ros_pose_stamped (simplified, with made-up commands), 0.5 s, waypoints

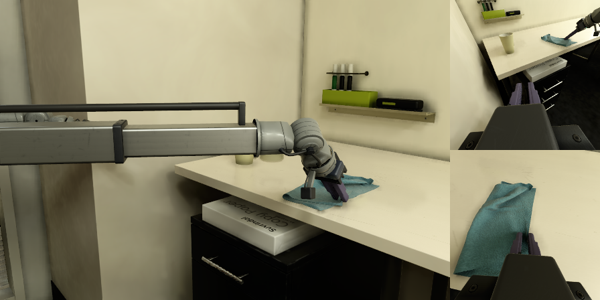R 929 -647 757, 70 9 -70, 12 -99 0, 12. L 629 -125 828, 82 -41 -41, -45 -89 0, 13. Camera 149 -1140 1068, 63 74 -22, 76 -65 0
right_pose: {position: {x: 0.9288, y: -0.6473, z: 0.7571}, orientation: {x: -0.921, y: -0.057, z: -0.384, w: 0.024}}
right_gripper: {position: 0.0121}
left_pose: {position: {x: 0.6290, y: -0.1248, z: 0.8282}, orientation: {x: 0.816, y: -0.195, z: 0.529, w: 0.124}}
left_gripper: {position: 0.0132}

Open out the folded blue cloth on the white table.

right_pose: {position: {x: 0.9287, y: -0.6473, z: 0.7573}, orientation: {x: -0.920, y: -0.058, z: -0.386, w: 0.021}}
right_gripper: {position: 0.0053}
left_pose: {position: {x: 0.6289, y: -0.1249, z: 0.8281}, orientation: {x: 0.816, y: -0.195, z: 0.530, w: 0.124}}
